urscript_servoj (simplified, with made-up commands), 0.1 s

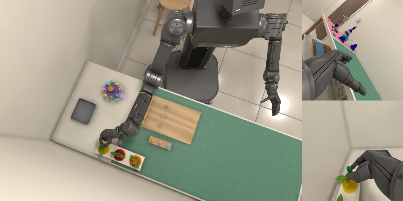R joints 36 17 13 66 -40 -69 118, 618 -557 120, 67 -34 -66, -46 -89 0, 2, tips 13 28 104, 13 48 106, 6 37 55, -8 35 49, -18 34 44. L joints -40 29 9 109 25 22 101, 382 333 77, 77 -64 10, -64 -76 8, 81, tips 13 10 103, 18 -89 104, 3 -89 105, -11 -90 102, -24 -88 86. Torso joints 719. Base. Camera 647 -285 1384, -21 -2 -98, -4 100 -2
right: servoj([0.6282, 0.3041, 0.2302, 1.1508, -0.7034, -1.1997, 2.0585])
right: rq_move(248)
right: set_thumb([0.013, 0.028, 0.104])
right: set_index([0.013, 0.048, 0.106])
right: set_middle([0.006, 0.037, 0.055])
right: set_ring([-0.008, 0.035, 0.049])
right: set_little([-0.018, 0.034, 0.044])
left: servoj([-0.7053, 0.4982, 0.1592, 1.8960, 0.4419, 0.3845, 1.7614])
left: rq_move(0)
left: set_thumb([0.013, 0.010, 0.103])
left: set_index([0.018, -0.089, 0.104])
left: set_middle([0.003, -0.089, 0.105])
left: set_ring([-0.011, -0.090, 0.102])
left: set_little([-0.024, -0.088, 0.086])
set_torso([0.719])
set_base([0.000, 0.000, 0.0000])

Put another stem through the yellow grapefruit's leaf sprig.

right: servoj([0.7539, 0.3171, 0.2044, 0.8803, -0.8023, -1.1414, 2.2207])
right: rq_move(255)
right: set_thumb([0.013, 0.035, 0.102])
right: set_index([0.014, 0.041, 0.103])
right: set_little([-0.018, 0.034, 0.045])
left: servoj([-0.7069, 0.4984, 0.1596, 1.8968, 0.4419, 0.3861, 1.7617])
